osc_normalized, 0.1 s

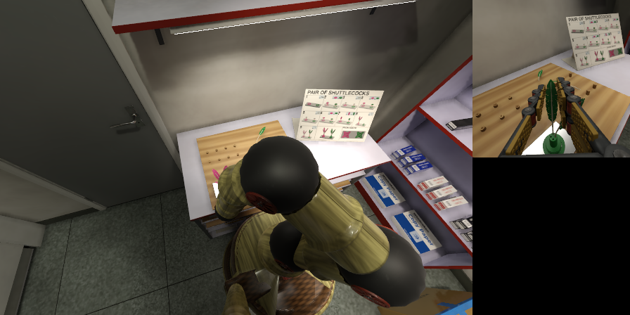R 394 -53 178, 66 -69 -31, -72 -69 0, 22. Camera 37 168 897, 49 -19 -85, -35 -94 0

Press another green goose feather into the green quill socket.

[0.000, 0.000, -0.003, 0.000, 0.000, 0.000, 0.52]
